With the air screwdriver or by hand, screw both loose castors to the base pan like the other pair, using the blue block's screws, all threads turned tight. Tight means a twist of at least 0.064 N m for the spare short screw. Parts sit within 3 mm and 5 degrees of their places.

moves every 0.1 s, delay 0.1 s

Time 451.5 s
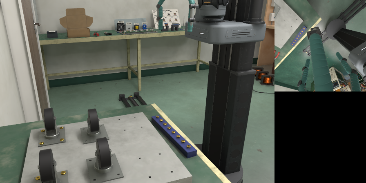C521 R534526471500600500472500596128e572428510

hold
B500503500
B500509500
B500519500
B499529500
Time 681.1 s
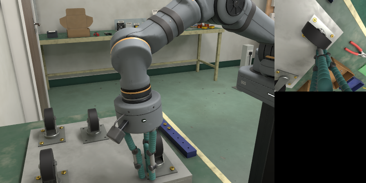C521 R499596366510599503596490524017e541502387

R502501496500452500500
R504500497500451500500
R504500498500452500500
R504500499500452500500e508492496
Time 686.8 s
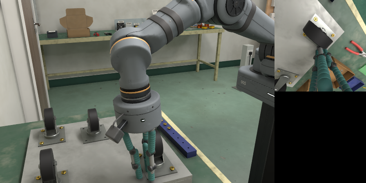C521 R498596366509600502598490518020e542502388

R501500499499482502500
R501500498499464503500
R502500497499458502500
R502501497499460501500
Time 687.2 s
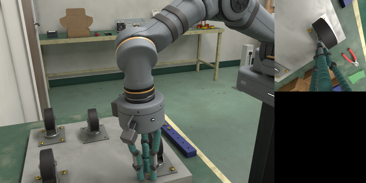C521 R499596365506600503586493551020e543500387

R501500499500476500500
R500500499500493500480
hold
R500500500500502500500
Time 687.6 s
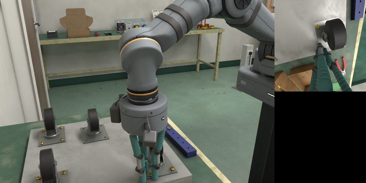C521 R499596364504600505568494574019e544499386

R500500501500502500500
R500500501500502500500
hold
R500500500500502500500
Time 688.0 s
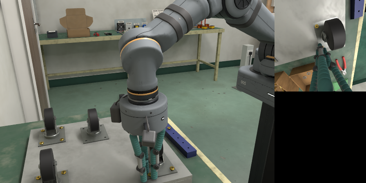C521 R499596365504600504569494572014e544499386

R499500501500507500500
R499500501500512500500
R499500501500511500500
R499500501500509500500
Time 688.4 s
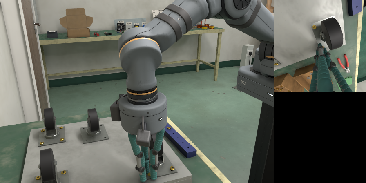C521 R499596365505600504577494563014e544499387

R499500501500507500500
R499500501500506500500
R499500501500505500500
R499500501500504500500
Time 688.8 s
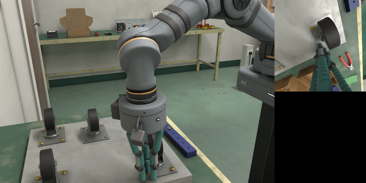C521 R499596365505600503583494556014e544499387

R499500501500504500500
R500500501500504500500
hold
hold
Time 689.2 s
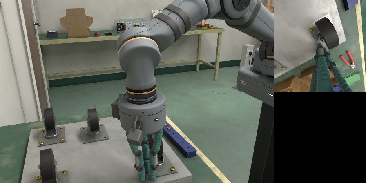C521 R499596365505600503585494552014e544499387

hold
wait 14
R500500500500500500510
R500500500500500500505
hold
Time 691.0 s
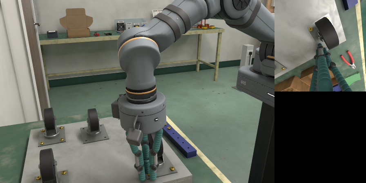C521 R499596365505600503586494551015e544499387

hold
R500499500
R500496500
R498491501
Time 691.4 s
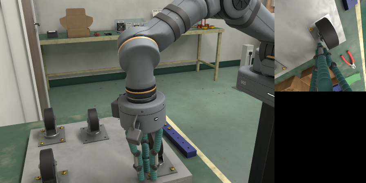C521 R499596365505600503586494551019e544499387

R493486505501500499500
R488486515502499497500
R483492528503497496500
R485499536503496495500
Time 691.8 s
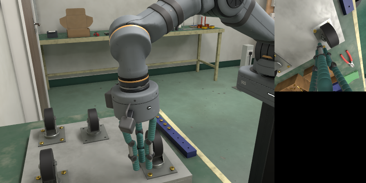C521 R495591370507600505585491552019e542498389

R492502534502497495500
R498503525502498497500
R501503513
R501502504
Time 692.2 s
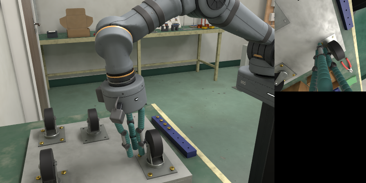C521 R492591383513599509582485555019e535499396

R500502501500499500500
hold
hold
hold
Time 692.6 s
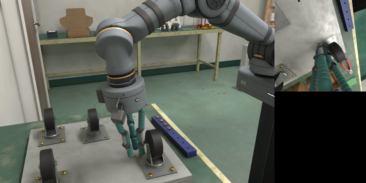C521 R492592383513599509581485556019e535499396

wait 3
R501503500
R502506501
R502506501
R501505500500499500500e501507497
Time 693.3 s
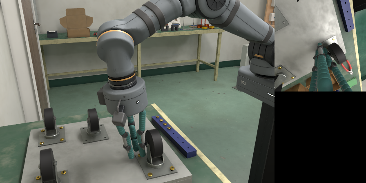C521 R493594383513599509581485556019e535499396

R500505500e501506498
R500505500500499500500
R500503501500499500500
R500502501
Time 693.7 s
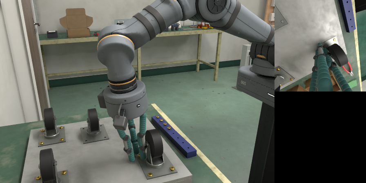C521 R493596383513599509581484557019e535501396

hold
R501500499500501500481
hold
R500500500500501500500
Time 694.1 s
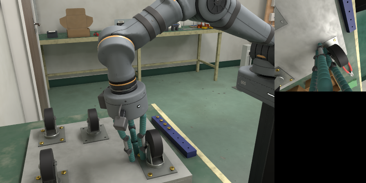C521 R493596384513599509581484557017e535501396

R500500500500501500500
R500500500500502500500
hold
R499500500500505500500
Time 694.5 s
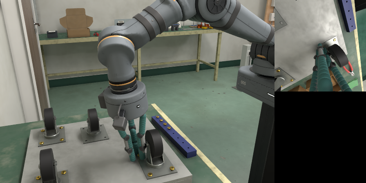C521 R493596384513599509582484555014e535501396

R499500501500521500500
R498500502500538500500
R499500503500546500500
R500500504500547500500
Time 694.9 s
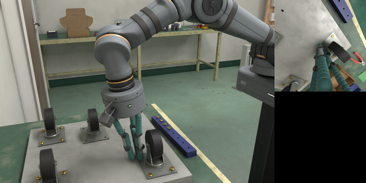C521 R493596384516599503597484520014e534502398

R500500504501547500500
R501500503501544500500
R501500502501527500500
R500500500501507500510
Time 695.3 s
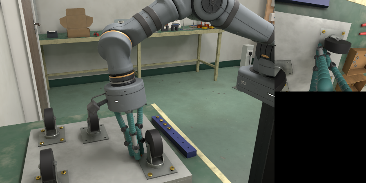C521 R493596386514599492589485456014e536501402

R499500498501484500505
R498499497500465500500
R499500497500454499500
R500500496500450499500
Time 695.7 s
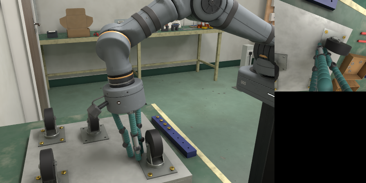C521 R492596385515599498598485487019e535501401

R501500496500448500500
R502500496500451500500e506498488
R502500498500470500500e506500492
R501501499500491500481
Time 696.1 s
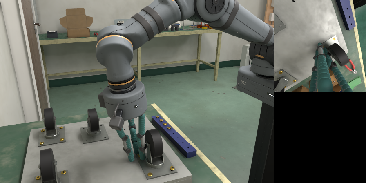C521 R493596383513599509582484555019e534501396

hold
R499500501499502500500
R500500500499502500500
R499500500500502500500
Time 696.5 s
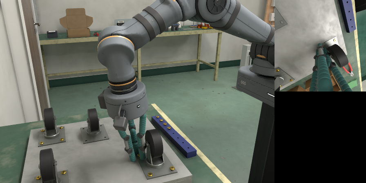C521 R493596384513599509581484556015e535501396

R499500500500502500500
R499500500500505500500
R499500501500521500500
R498500502500538500500
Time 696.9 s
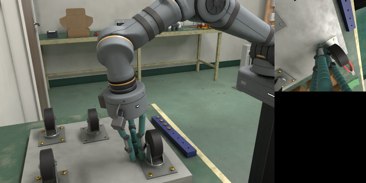C521 R493596384513599508583484553014e535502396

R499500503500546500500
R499500503501547501500
R500500503501547500500
R500500503501544500500
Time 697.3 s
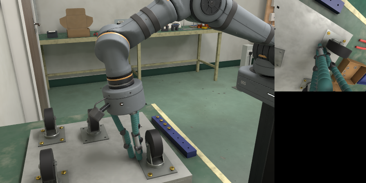C521 R493596385515599497598484485014e534502400

R500500502501528500500
R500500501501510500510
R499500500500502500505
R500500500500500500500
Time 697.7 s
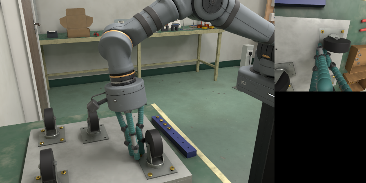C521 R493596386514599492587484453018e536501403

hold
hold
hold
hold
R499500498500479500500
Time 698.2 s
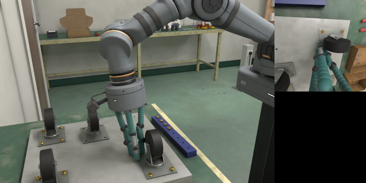C521 R493596386514599492587484453019e536501403

R498500497500458500500
R499500496500451500500
R501500496500451500500
R502500496500451500500
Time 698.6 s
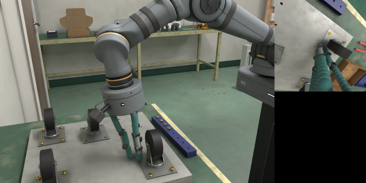C521 R493596385515599501598484509019e534502400

R501500497500455500500
R501500498500473500500
R501500500500492500481
hold
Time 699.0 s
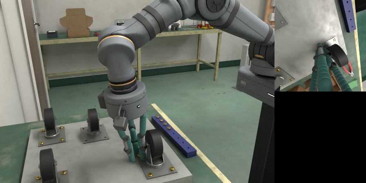C521 R493596384512599509580484557019e535500396

R500501500500502500500
hold
R499500500500502500500
hold
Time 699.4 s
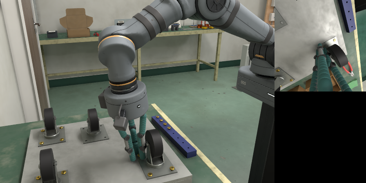C521 R493596384513599509581484556015e535500396

R499500500500505500500
R499500501500521500500e499506503
R498500502500538500500
R499500503500546501500
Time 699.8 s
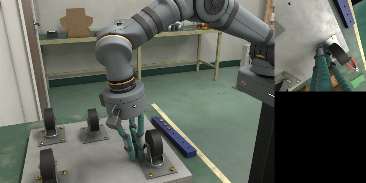C521 R493596384515599506592484536014e534502397

R499500504500547501500
R500500504500547500500
R500500503501544500500
R500500502501528500500
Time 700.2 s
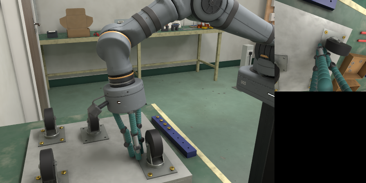C521 R493596386515599494593484468014e535502401

R500500501501507500510
R498500499501484500505
R498500497500465500500
R499500496500454499500
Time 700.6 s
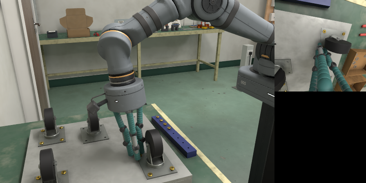C521 R493596386514599495594485470019e536501402

R500500496500450500500
R502500496500448500500
R503500496500451500500
R502500497500471500500
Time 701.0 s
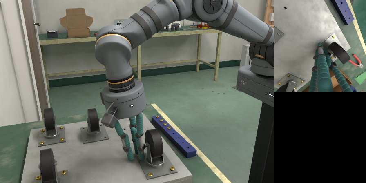C521 R493596384514599507589484543019e534501398

R500500500500491500481
hold
R500501500500502500500
hold
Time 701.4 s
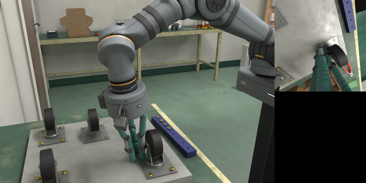C521 R493596384513599509581484557016e535500396

R500501500500502500500
hold
R499501500500505500500
R499501501500521500500e499506503
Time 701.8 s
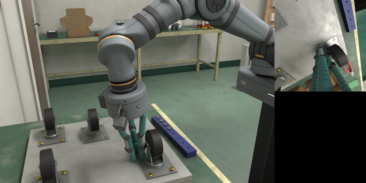C521 R493596384513599509582484555014e535500396

R498501503499539500500
R499501503500547500500
R499501504500548500500
R500500504501547500500
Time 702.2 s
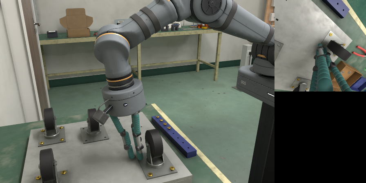C521 R493596385516599500599484502014e534502399

R500500503501544500500
R500500502501527500500
R500500501501509500510
R500500500501502500505
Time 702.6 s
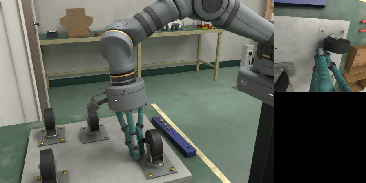C521 R493596386514599492587484454015e536501403

R500500500
hold
hold
hold
R499500498500479500500
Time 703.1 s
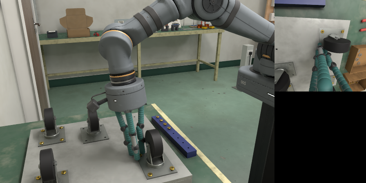C521 R493596386514599493587485453019e537501403

R498500497500458500500
R499500496500451500500
R500500496500451500500
R502500496500451500500
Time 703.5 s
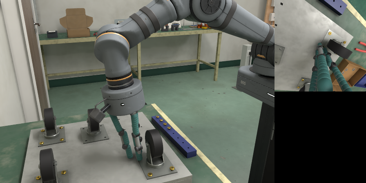C521 R492596385515599502598485509019e534501400

R502500497500455500500
R502500498500473499500
R500500500500491500481
R499501500499500500500e502503500
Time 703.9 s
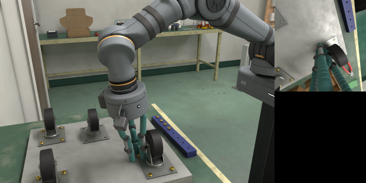C521 R493596383513599509581484557019e535500396

R500500500499502500500
R500500500500502500500
R500500500500502500500
R500500500500502500500
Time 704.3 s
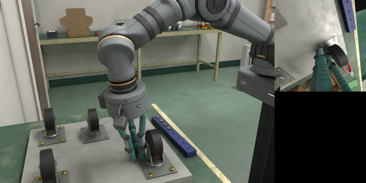C521 R493596384513599509581484556015e535501396

R500500500500505500500
R499500501500521500500
R498500503500538500500
R499500504500546500500
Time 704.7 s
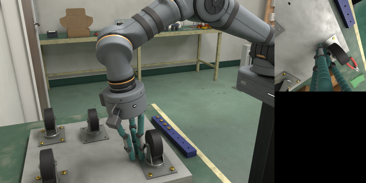C521 R493596384515599505592484537014e535501397

R499500504501548500500
R500500504501547500500
R501500504501544500500
R500500502501527500500
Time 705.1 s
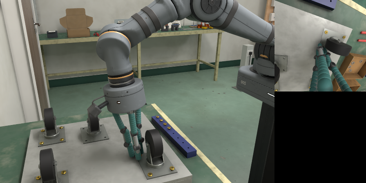C521 R493596386515599495596484476014e535501401

R500500501501507499510
R499500499501484500505
R498499498500465500500
R499500496500454500500
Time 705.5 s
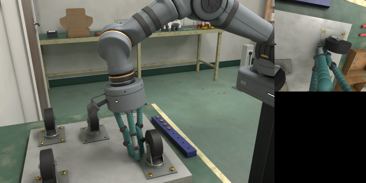C521 R493596386515599495594485470019e536501402

R500501495500450500500
R502500495500448500500e502501487
R503500496500451500500
R502500497500471500500
